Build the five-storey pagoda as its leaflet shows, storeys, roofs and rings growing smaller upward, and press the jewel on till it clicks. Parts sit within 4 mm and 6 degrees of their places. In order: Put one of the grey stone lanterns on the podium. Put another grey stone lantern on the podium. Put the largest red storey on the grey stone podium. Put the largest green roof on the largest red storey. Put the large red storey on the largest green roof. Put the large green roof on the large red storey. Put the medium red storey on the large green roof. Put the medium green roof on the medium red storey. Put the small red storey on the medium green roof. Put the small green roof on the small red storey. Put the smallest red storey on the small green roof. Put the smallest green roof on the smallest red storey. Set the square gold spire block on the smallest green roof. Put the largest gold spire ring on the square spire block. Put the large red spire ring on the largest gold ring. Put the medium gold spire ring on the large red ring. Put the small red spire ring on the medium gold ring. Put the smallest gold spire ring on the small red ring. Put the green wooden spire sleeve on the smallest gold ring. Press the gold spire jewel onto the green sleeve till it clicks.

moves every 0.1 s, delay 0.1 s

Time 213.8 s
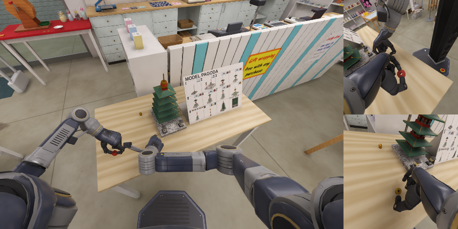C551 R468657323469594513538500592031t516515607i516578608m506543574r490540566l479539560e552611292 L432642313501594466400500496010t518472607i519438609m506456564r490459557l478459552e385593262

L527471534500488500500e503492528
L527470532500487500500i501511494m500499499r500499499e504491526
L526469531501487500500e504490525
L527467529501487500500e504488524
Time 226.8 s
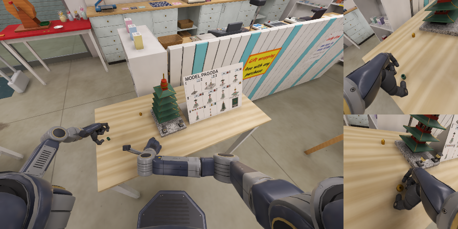C551 R465664323468594513537500593025t516519606i516575608m507543574r490540566l479539560e549616286 L405654338534594496487500401031t515484608i516421607m506457574r490460566l479461559e389599238

hold
Rt501504500i501495500
Rt501512500i501488500
Rt501511500i501488500
Ri501489500
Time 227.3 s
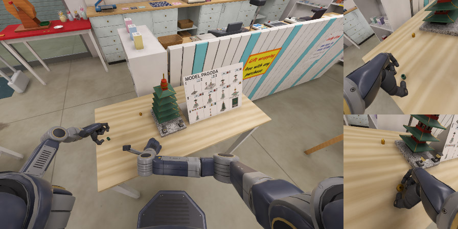C551 R465664323468594513537500593011t517528607i517565608m507543574r490540566l479539560e549616286 L405654338534594496487500401031t515484608i516421607m506457574r490460566l479461559e389599238

Rt501505500
Rt500498500i500499499
Rt500497498i501497497m500500499r500500498l500500499
Rt499500497i501494496m500500497r500500497l500500497
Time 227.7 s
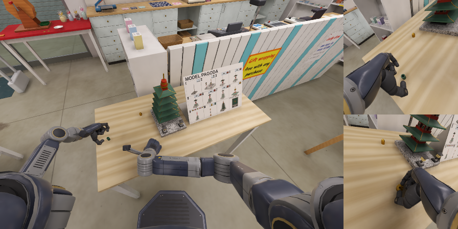C551 R465664324468594513537500593009t518529607i518562608m507543574r490540566l479539560e549616286 L405654338534594496487500401031t515484608i516421607m506457574r490460566l479461559e389599238

Rt500504497i502490496l501500497
R501496499t500504499i501494499m500500497r500500497
R501490500t500502499i500495499m500500497r500500497l501501498
R501481502t500501499i501495498m500500497l501500498e500495508
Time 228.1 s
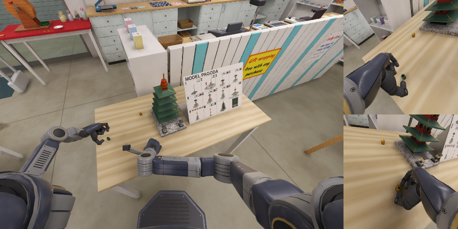C551 R465662324469594513537500593008t517529606i518560608m507543570r490540562l479539556e549615286 L405654338534594496487500401031t515484608i516421607m506457574r490460566l479461559e389599238

R502472504m500500497r500500497l500500498e500493511
R505463508m500500497l500500498e501492512
R507456513e501489514
R508452516m500500497r500501498l500501498e501487517
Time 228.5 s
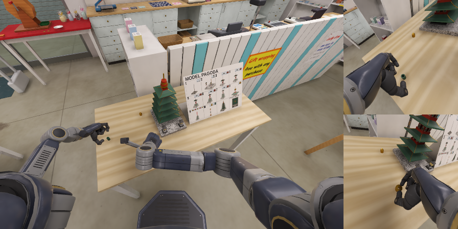C551 R466647328468594513538500593008t518528606i519560608m507544566r490540560l479540554e550612291 L405654338534594496487500401031t515484608i516421607m506457574r490460566l479461559e389599238

R508451518500498500500m500501498r500501498e502485519
R509452520500496500500m500501498e504483519
R510452520500494500500r500501499l500501499e506481519
R510452521500492500500e507480519
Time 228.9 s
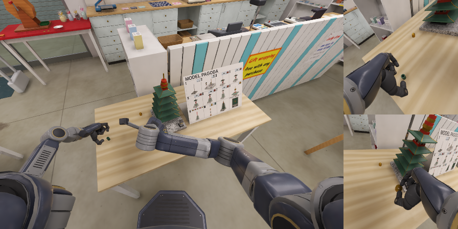C551 R470626336468594511532500595009t518528606i519560608m507545564r490541558l478541552e552604300 L405654338534594496487500401031t515484608i516421607m506457574r490460566l479461559e389599238

R510452522500491500500e508478519
R510453523500490500500r499501499e509477518
R511454524500489500500e510476517
R512455526500489500500e511477515
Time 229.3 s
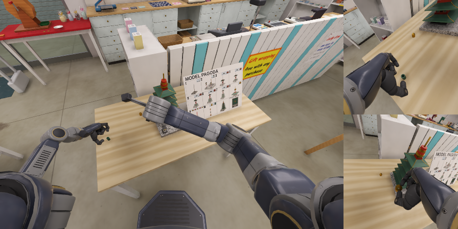C551 R473608345467594507520500598009t518528606i519560608m507545564r490542557l478541552e554597306 L405654338534594496487500401031t515484608i516421607m506457574r490460566l479461559e389599237

R513456528500489501500e510475514
R514459531500489501500e510475513
R515462533501489500500e509475512
R515466535501490500500e507475510
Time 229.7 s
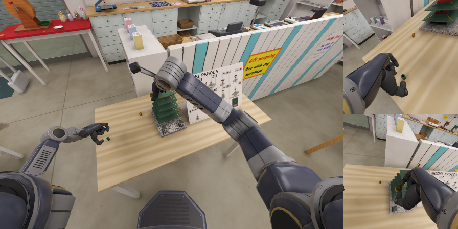C551 R479587360466594500500500600009t518528606i519560608m507545564r489542557l478541552e560583313 L405654338534594496487500401031t515484608i516421607m506457574r490460566l479461559e389599237

R516470536500491501500
R516477534500493501500
R514484531501495500500i501495497
R512491525501497500500i501494497r500501499
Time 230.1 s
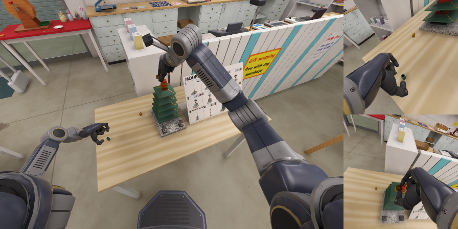C551 R485577375466594496489500599009t518528607i519560608m507545564r489542557l478541552e561574316 L404654338534594496487500401031t515484608i516421607m506457574r490460566l479461559e389599237

R509496518500498500500t500503498i501493496m500500499l500500499
R506501510t500502499i501494497
R503504503t500501498i501495497
R502504500501500500500
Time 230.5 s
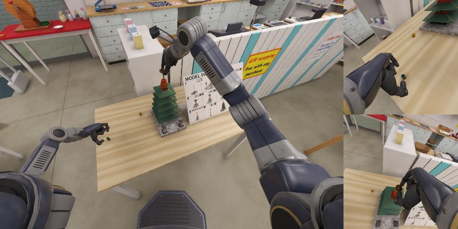C551 R488577381466594495487501599009t518528607i519559608m507545563r490543556l478542551e561573317 L405654338534594496487500401031t515484608i516421607m506457574r490460566l479461559e389599237

Rt499501498
Rm500500501l501500501
hold
L501501500
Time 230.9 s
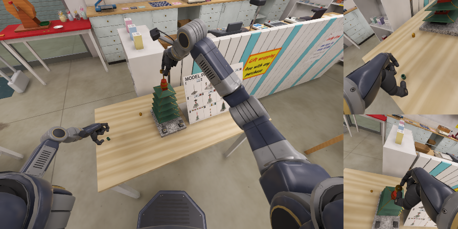C551 R488578381466594496487500599009t517528606i519559608m507544563r490543556l478542551e561574317 L405654338534594496487500401031t515484608i516421607m506457574r490460566l479461559e389599237

R501499499 L501507500
R502499500501500499500 L501513499
R503500500502500498500 L502515499
R503500500 L501515499
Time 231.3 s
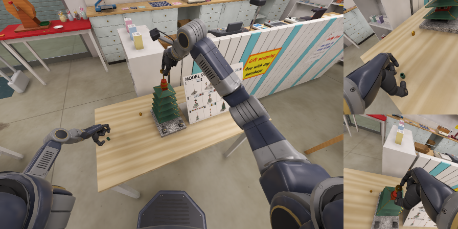C551 R488578382468595497487499599009t517528606i519559608m507545564r490543556l478542552e561573317 L405659338534594496487500401031t515484608i516421607m506457574r490460566l479461559e390602238

R503501500501500499500 L501511499
R503502500501500498500 L501507499
R502503500
R501504499
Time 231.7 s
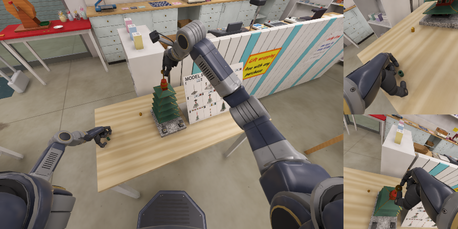C551 R489579382470595498487498599009t517528606i519559608m507545564r490543556l478542552e561574317 L405663338534594496487500401031t515484608i516421607m506457574r490460566l479461559e392603238

R501505499
R501506499
R501510499
R501513499
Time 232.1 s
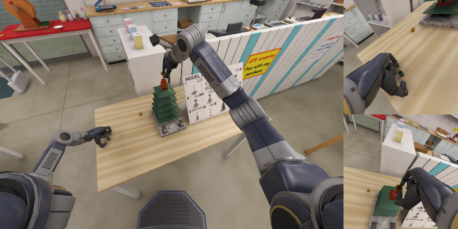C551 R489583382470595498487498599009t517528606i519559608m507545564r490543556l478542552e561576316 L405663338534594496487500401031t515484608i516421607m506457574r490460566l479461559e392603238

R502514499
R502515498e504507497
R501511499
R501506499
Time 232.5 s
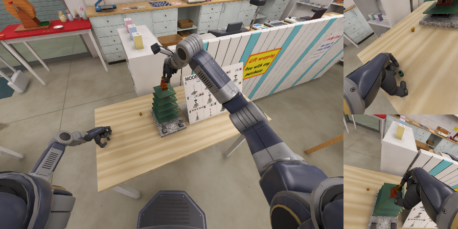C551 R489589382470595498487498599009t517528606i519559608m507545564r490543556l478542552e563579314 L405663338534594496487500401031t515484608i516421607m506457574r490460566l479461559e392603238

hold
R501500498
hold
R501500499
Rt500501500i500496498 Lt501497499i501505500
Ri500499499 Lt501496499
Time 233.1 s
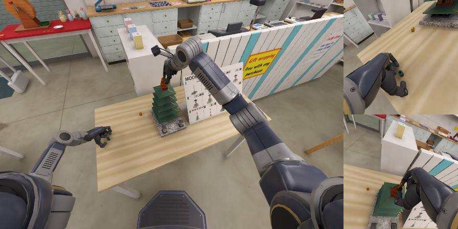C551 R489589382470595498487498599009t517528606i519559607m507545564r490543556l478542552e563580314 L405663338534594496487500401031t515484608i516421607m506457574r490460566l479461559e392603239

Rt500499500i500501500
Rt499498499i500503500 Lt501495499i500505500
Rt500496500i500504500 Li500505501
Rt499493500i499510500m500500502r500499502l500499501 Lt500497500i500505500
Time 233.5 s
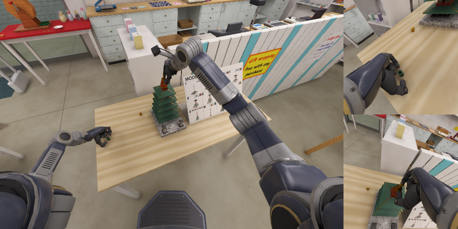C551 R489590382470595498487498599011t517526606i518561607m507545564r490543556l478542552e563580314 L405663338534594496487500401022t517479606i517428607m506457574r490460566l479461559e392603238

Rt498487505i498517500m500499506r500498503l500500503 Li501505500
Rt499491502m500499507r501497504l500499504 Lt500499500i501505500
Rt499496500m500499507r500499506 Lt501497500i501505500
Rm500500505l501498504 Lt501496500i501505500
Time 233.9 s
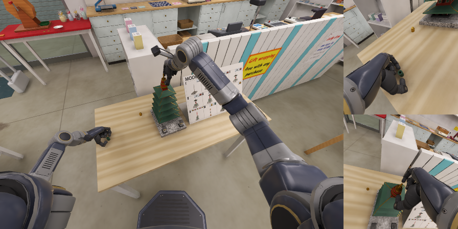C551 R489590382470595498487498599030t515515609i517577607m507543570r490540560l478541555e563580314 L405663338534594496487500401017t517477606i518434608m506457574r490460566l479461559e392603238

Rt500501498r500500504 Lt500496500i500505500
Rl501499503 Lt500496500i500505500
Rt501500500r500500502 Lt500496500i500505500
Lt500496500i500505500
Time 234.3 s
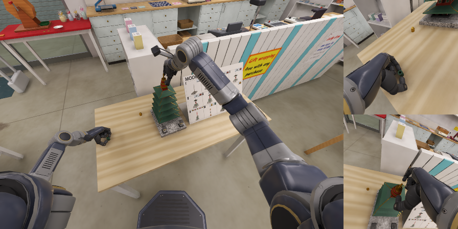C551 R489590382470595498487498599030t515516607i516579607m507543574r490540565l479539558e563580314 L405663338534594496487500401009t517472606i518440608m506457574r490460566l479461559e392603238

Rl500500501 Lt500496500i500505500
Lt500496500i500505500
Lt501499499i501502499
Lt501497497i501504496m500500498r500500498l500500498
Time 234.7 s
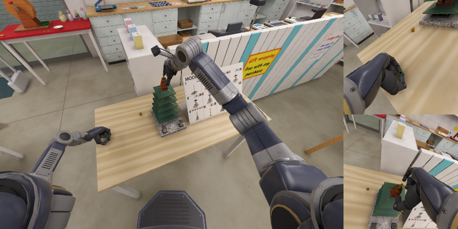C551 R489590382470595498487498599030t516516607i516579607m507543574r490540566l479539560e563580314 L405663338534594496487500401004t517469607i518443609m506457574r490460566l479461559e392603238

Lt501493496i501507495m500500497r500500497l501500497
Li501507496m500500497
R501498499 Lt500493497i501509496m500500497r500500497l501499497
R505493499 L501495499i502509495m500500497r500500497
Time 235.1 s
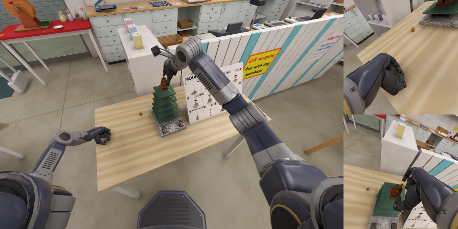C551 R489590382470595498487498599030t516516607i516579607m507543574r490540566l479539560e563580314 L405663338534594496487500401003t518467606i518443608m507457571r490460563l479461557e392603238

R510487499 L501489500m500500497l500500498
R518479500 L504480501m500500497r500500497l500500498
R525473500 L509471503e490489502
R535471500 L517462508m500500497r500499497l500499498e487486506
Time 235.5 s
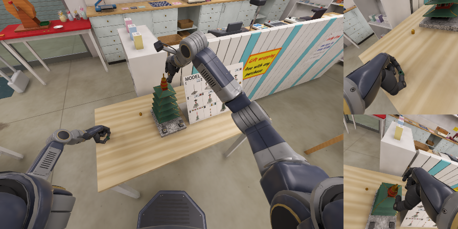C551 R495583383470595498487498599030t516516607i516579607m507543574r490540566l479539560e566576315 L406657338534594496487500401002t518467606i519443608m507457567r490460560l479460554e389600238

R543473499 L525458512e487485512
R547475499499500501500 L530457514500500499500e487485517
R546477499499500502500 L532457515500501499500m500499498r499499498l500499498e488484522
R541480499499500502500 L533457516500502500500e489483527
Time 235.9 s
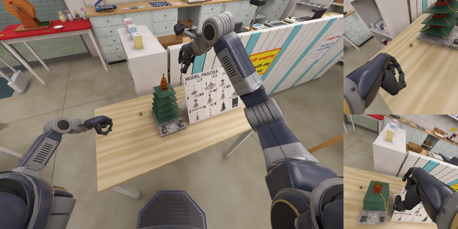C551 R513571383469595497487498599030t516516607i516579607m507543574r490540566l479539560e576572313 L417639344534594495487500401002t518467606i519443608m507457565r490459558l479459552e383593245

R535482498498500502500 L533458516500503500500e490482531
R529485499 L533460516500505500500m500499499r500498499e492481535
R523489499 L534460516500507499500e495479538
R515493499 L536460517500508499500e498478541
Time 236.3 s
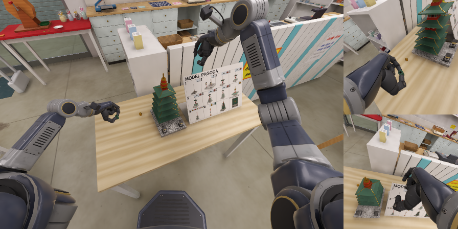C551 R527564383466594496487500599030t516516607i516579607m507543574r490540566l479539560e582569312 L431621352533594493481500402003t518467606i519443608m507455563r490458556l478458551e380584259

R509495498 L536461518501509500500e502477543
R504497499 L536463518501510500500e507477544
R502499499 L537464518500511500500e511477545
L538465519500511500500e516477546
